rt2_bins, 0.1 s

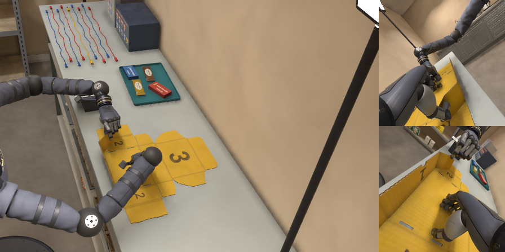R 599 -86 17, 2 0 -100, -1 100 0, 57, tips 15 11 124, 21 83 125, 4 82 125, -12 83 122, -27 85 109. L 528 93 76, 0 -50 -87, 0 87 -50, 37, tips 15 -11 112, 15 -82 114, 6 -44 74, -10 -40 66, -21 -39 59. Base. Camera 215 -1194 1260, 36 68 -64, 92 -39 10

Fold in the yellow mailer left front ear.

0 128 128 128 128 128 128 145 128 128 128 128 128 128 128 128 128 128 128 128 128 128 128 130 116 128 127 128 128 159 128 128 128 128 128 128 128 128 128 128 128 128 128 128 128 128 128 128
